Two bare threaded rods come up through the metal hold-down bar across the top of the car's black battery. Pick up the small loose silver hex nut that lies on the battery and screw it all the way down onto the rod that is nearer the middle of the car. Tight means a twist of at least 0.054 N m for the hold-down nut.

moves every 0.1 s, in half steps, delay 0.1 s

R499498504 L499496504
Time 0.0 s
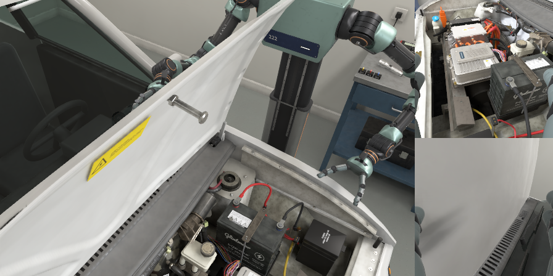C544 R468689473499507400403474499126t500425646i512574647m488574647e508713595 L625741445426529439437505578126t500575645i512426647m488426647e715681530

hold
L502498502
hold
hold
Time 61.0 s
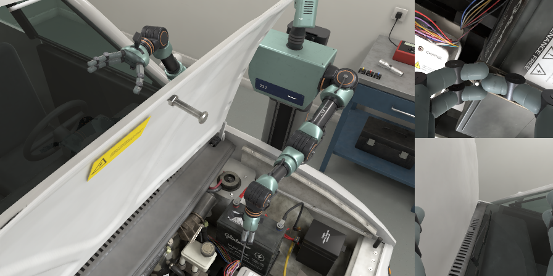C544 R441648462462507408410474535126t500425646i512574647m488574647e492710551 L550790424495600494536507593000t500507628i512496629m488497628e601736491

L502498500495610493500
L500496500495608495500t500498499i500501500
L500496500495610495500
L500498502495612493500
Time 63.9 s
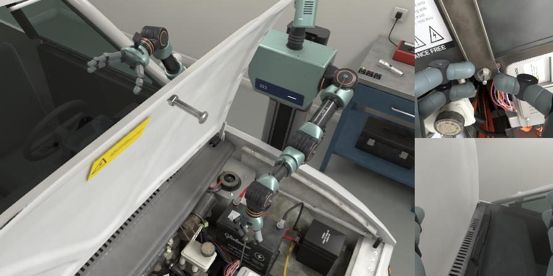C544 R441648462462507408410474535126t500425646i512574647m488574647e492710551 L550789423495600494568499427018t500518630i512483630m488484631e601735490

L501498506505388507500
L501498506505388507500
L499496506505386507500
L499498504505390507500
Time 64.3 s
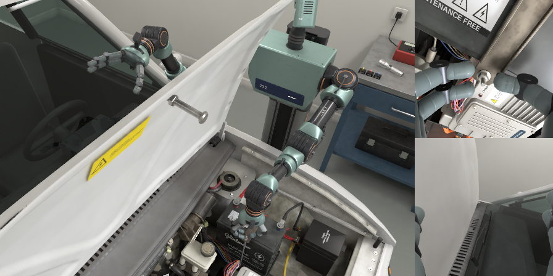C544 R441648462462507408410474535126t500425646i512574647m488574647e492710551 L549789424496600494600505502018t500518630i512483630m488484631e601736491

L498498502505388507500
L498498502505390507500
L498496502505388507500
L500496500505390507500
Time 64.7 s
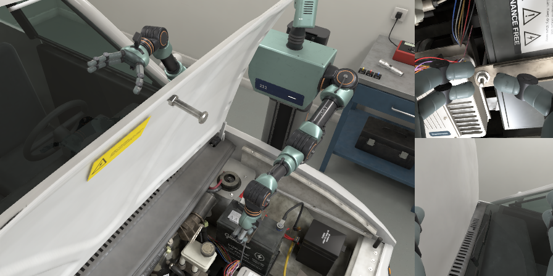C544 R441648462462507408410474535126t500425646i512574647m488574647e492710551 L548789424496600494566507574018t500518630i512483630m488484631e600734491

L500496500505390507500
L502496498505388507500
L502496498503390507500
L504498499503390507500
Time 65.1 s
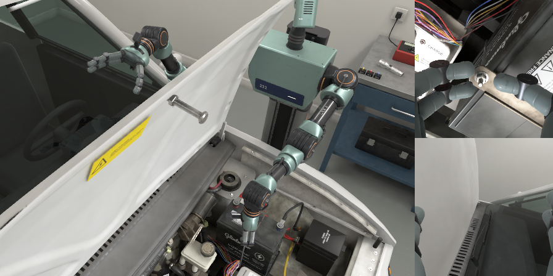C544 R441648462462507408410474535126t500425646i512574647m488574647e492710551 L548789423496600495481504598018t500518630i512483630m488484631e599732489

L506498499505386507500
L507496497505394507500
L506496499501436504500
L506498503500476502500
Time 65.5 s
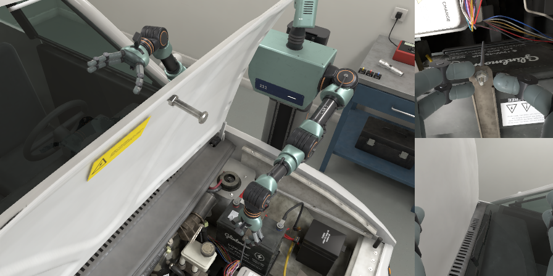C544 R441648462462507408410474535126t500425646i512574647m488574647e492710551 L548789422496600494421500562018t500518630i512483630m488484631e600730489

hold
hold
L503504505t500499500i500501500
L503510505
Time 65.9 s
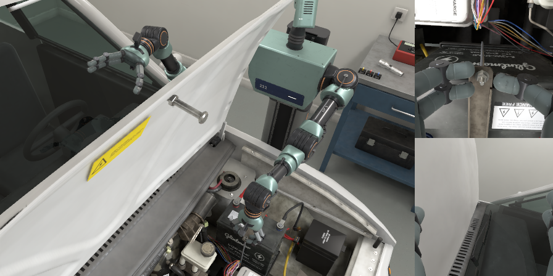C544 R441648462462507408410474535126t500425646i512574647m488574647e492710551 L548789422495600494415499553018t500518630i512483630m488484631e600731489

L503510505
L504506503
hold
hold
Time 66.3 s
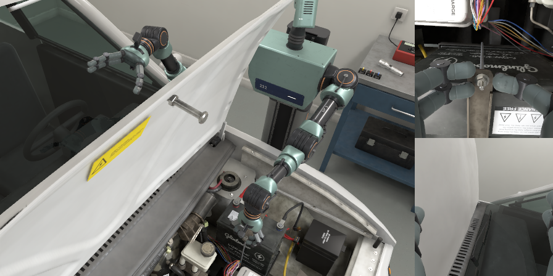C544 R441648462462507408410474535126t500425646i512574647m488574647e492710551 L548791422496600494415499553016t500517630i512484630m488484630e600731489

L503496505
Lt500495500i500505500m500505500
hold
Li500505500m500505500
Lt500496500i500505500m500505500
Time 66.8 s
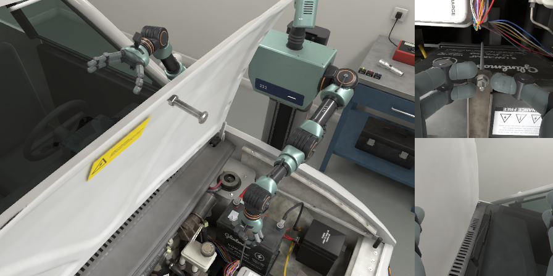C544 R441648462462507408410474535126t500425646i512574647m488574647e492710551 L548791422496600494415499553009t500513630i512488630m488487631e600731489

Lt500497500i500505500m500500499
Lt500497500i500505500m500500499
Lt500501499i500505500
Lt500498498i500501499m500504499
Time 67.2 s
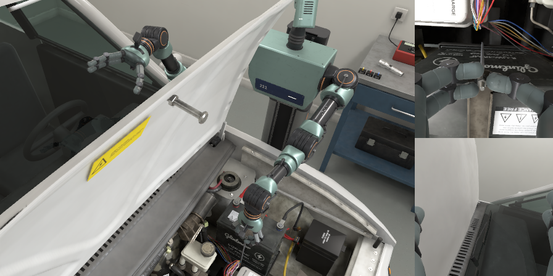C544 R441648462462507408410474535126t500425646i512574647m488574647e492710551 L548791422495600494415499553004t500511630i512493631m488487631e600731489

Lt500493494i500504496m500509496
Lt500490493i500505495m500510495
L503498505500508500500t500494496i500502498m500507497
L503500505500522498500m500508497
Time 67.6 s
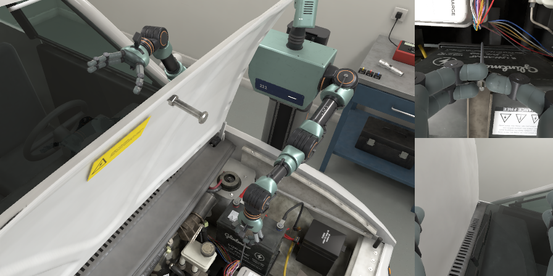C544 R441648462462507408410474535126t500425646i512574647m488574647e492710551 L548791422495600494415499553001t500510629i512496628m488488631e600731489

L503502505498532498500
L503504505498534498500t500493496i500501501m500509496
L503506505498536498500t500491495i500502500m500511495
L503506505498536498500t500490494i500503499m500512494
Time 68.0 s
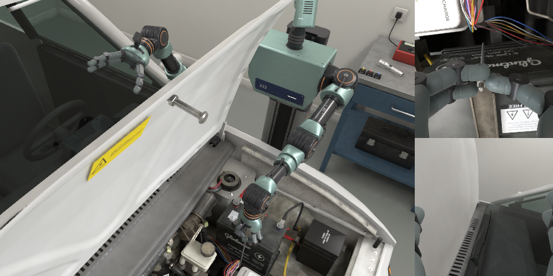C544 R441648462462507408410474535126t500425646i512574647m488574647e492710551 L548791422496600494430501571001t500510629i512497628m488487631e599729489

L503504505498530500500t500489493i500504497m500513493
L503504505500522500500t500487492i500504497m500515492
L503504505500516500500t500487491i500504497
L504504503500512500500
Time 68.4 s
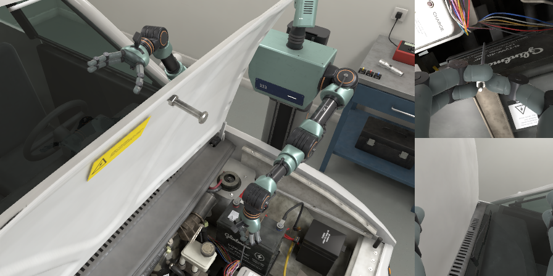C544 R441648462462507408410474535126t500425646i512574647m488574647e492710551 L548791422495600494445503583000t500510629i512500626m488487631e599731489

L504498503500496500500m500516491
hold
hold
Lt500486491i500504497m500517490
